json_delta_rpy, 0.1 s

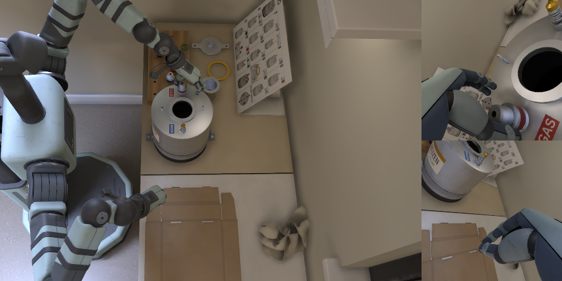R 360 -265 1048, 0 0 -100, 83 56 0, 0, tips 13 37 104, 14 46 105, 5 37 57, -8 35 50. L 515 126 1016, -1 1 -100, -89 46 1, 64, tips 13 2 104, 20 -75 106, 5 -75 106, -8 -34 55. Base. Camera 372 -599 2264, 14 38 -91, 99 -14 9

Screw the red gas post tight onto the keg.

{"right": {"position": {"x": -0.3, "y": 0.2, "z": 0.2}, "grip": 0.01}, "left": {"position": {"x": 4.9, "y": 0.8, "z": 0.2}, "grip": 0.62}}
